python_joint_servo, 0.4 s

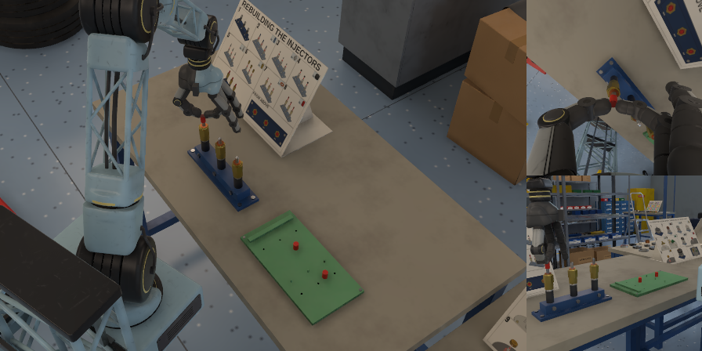R joints -28 26 -6 109 4 47 83, 615 242 170, -3 -1 -100, 45 -89 0, 6, tips 0 -17 158, 30 95 177, 0 12 160, -30 97 176. Torso joints 523. Camera -392 -682 1434, 54 39 -74, 58 -81 0
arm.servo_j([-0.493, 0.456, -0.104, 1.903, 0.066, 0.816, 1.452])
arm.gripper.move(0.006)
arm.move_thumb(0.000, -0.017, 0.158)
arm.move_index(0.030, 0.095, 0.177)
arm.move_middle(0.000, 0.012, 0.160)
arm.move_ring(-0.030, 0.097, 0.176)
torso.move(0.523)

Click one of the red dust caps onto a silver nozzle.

arm.servo_j([-0.492, 0.470, -0.103, 1.911, 0.068, 0.794, 1.450])
arm.gripper.move(0.000)
arm.move_thumb(0.000, -0.010, 0.154)
arm.move_middle(0.000, 0.003, 0.155)
